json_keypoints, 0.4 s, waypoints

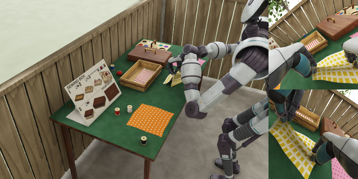R 565 -211 20, 2 8 -100, 100 -6 1, 0, tips 21 47 153, 30 64 155, 6 62 153. L 603 -53 108, 0 1 -100, -100 0 0, 0, tips 22 -43 153, 30 -61 154, 6 -59 154. Base. Camera 118 1625 1158, 36 -73 -58, -89 -45 1
{"right": {"points": [562.9, -220.2, 139.9, 554.9, -210.3, 20.1, 574.9, -211.6, 20.3], "thumb": [21.0, 47.3, 153.1], "index": [29.8, 63.7, 155.2], "middle": [5.5, 62.4, 152.7]}, "left": {"points": [603.1, -54.0, 228.1, 592.7, -53.0, 108.2, 612.7, -52.9, 108.1], "thumb": [21.9, -42.8, 152.6], "index": [30.1, -61.1, 154.0], "middle": [6.2, -58.9, 153.6]}, "base": [0.0, 0.0, 0.000]}

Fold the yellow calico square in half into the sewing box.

{"right": {"points": [565.9, -222.0, 144.8, 558.1, -212.2, 25.1, 578.1, -213.5, 25.3], "thumb": [23.6, 71.1, 143.8], "index": [28.2, 45.4, 147.4], "middle": [6.1, 57.5, 150.2]}, "left": {"points": [604.1, -53.5, 231.1, 593.6, -52.5, 111.2, 613.6, -52.4, 111.1], "thumb": [23.0, -58.7, 147.6], "index": [28.9, -52.0, 149.7], "middle": [6.6, -54.9, 151.1]}}
